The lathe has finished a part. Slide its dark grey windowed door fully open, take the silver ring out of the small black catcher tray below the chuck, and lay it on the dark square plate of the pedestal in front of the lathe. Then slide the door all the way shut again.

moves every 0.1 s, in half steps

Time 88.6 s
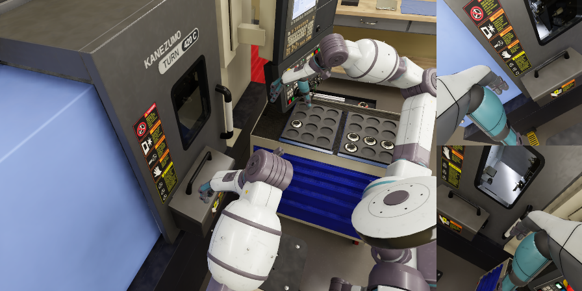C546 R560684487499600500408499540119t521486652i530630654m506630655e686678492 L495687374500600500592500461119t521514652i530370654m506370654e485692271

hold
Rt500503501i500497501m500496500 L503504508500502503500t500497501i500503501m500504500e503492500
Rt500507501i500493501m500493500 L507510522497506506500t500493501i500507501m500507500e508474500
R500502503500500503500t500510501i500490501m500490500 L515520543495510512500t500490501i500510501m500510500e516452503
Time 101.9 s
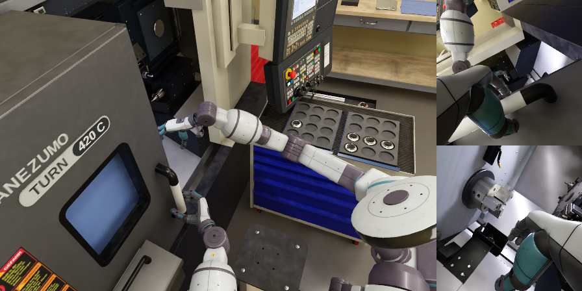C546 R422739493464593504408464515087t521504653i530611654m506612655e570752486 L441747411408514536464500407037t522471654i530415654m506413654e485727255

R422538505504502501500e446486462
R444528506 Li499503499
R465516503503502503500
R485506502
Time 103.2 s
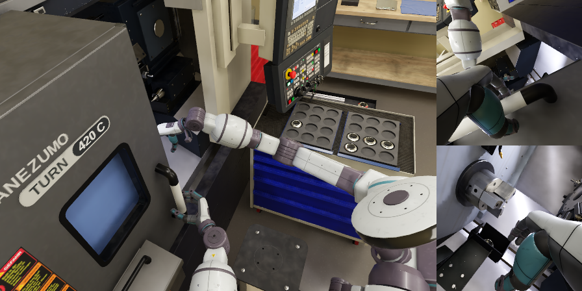C546 R411744495463593506409462515087t521504653i530611654m506612655e561749479 L441747411408514536464500407038t522471654i530413655m506413654e485727254

hold
hold
Re503492506 Li500502499
Re511478515
R500496500e515464522
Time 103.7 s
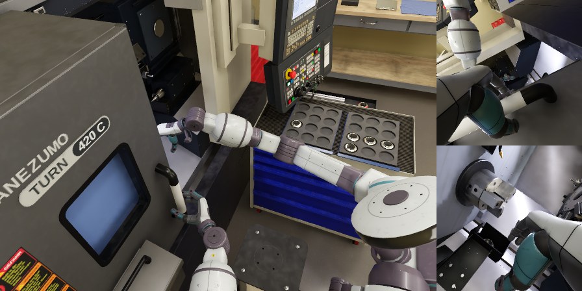C546 R411744494463593506409463515087t521504653i530611654m506612655e562747481 L441747411408514536464500407038t522471654i530413654m506413654e485727254

Re517458523 Li500502500
R501496501e518458522
Re515458519
R500496500e515456516
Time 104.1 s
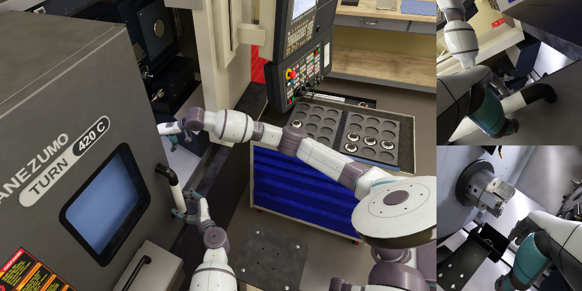C546 R411744494463593506408463515087t521504653i530611654m506612655e565739485 L442747411408514536463500407038t522471654i530413655m506413654e485727254

Re516454515
Re515454513
R501498499e512458511
Re510454509
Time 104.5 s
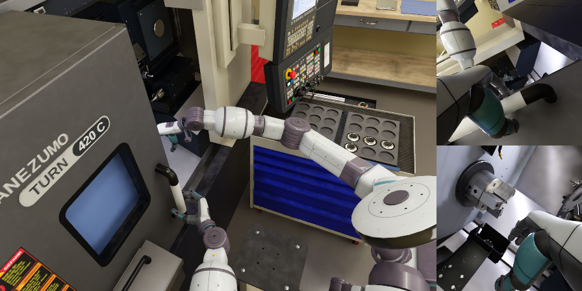C546 R411744494463593506408463515087t521504653i530611654m506612655e568729488 L442747411408514536463500407038t522471654i530413655m506413654e485727254

R500498500e510456507
Re506472503
hold
Li499503500
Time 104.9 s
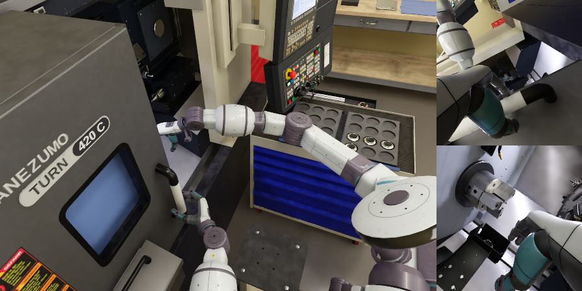C546 R411744494463593506408463515087t521504653i530611654m506612655e569723489 L442747411408514536463500407038t522471654i530412655m506413654e485727254

hold
R500498500501502501500
hold
R500496500500500500500 L501498499
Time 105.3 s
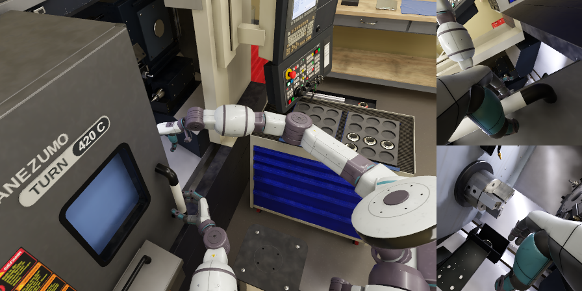C546 R411744495463593507409462516087t521504653i530611654m506612655e569723489 L442747411408514536463500407038t522471654i529413655m506413654e485727254

Re499504501 L501496499i501503499e499498499
R499496499e497512503 Le499504499
Re497518503 Le497508497
Re499518504 Le497508500
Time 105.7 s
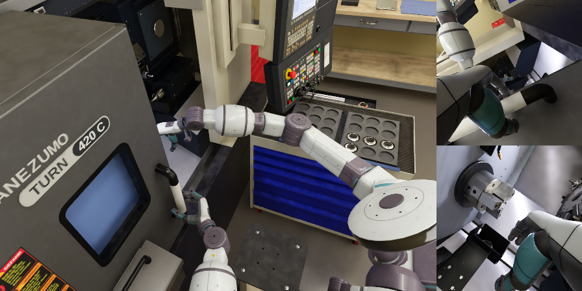C546 R411744495463593506409463516087t521504653i530611654m506612655e569725489 L442747411408514536463500407038t522471654i530413655m506413654e484728254

Re499520504 L500498497e497510497
R501500499e499520504 Le497510497
R500500500e497516503 L499498499e497508497
Re497514503 L500500500e499506499
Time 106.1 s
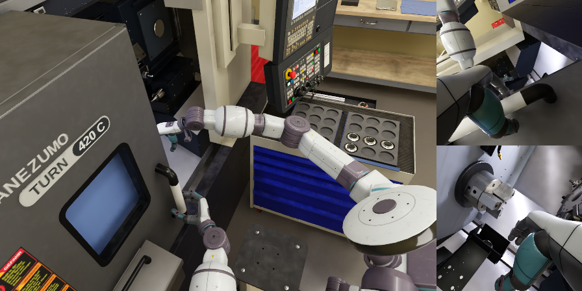C546 R411744494463593506409463516087t521504653i530611654m506612655e568729490 L442747411408514536463500407038t522471654i530412655m506413654e483730254

hold
hold
hold
L500500497i499503499
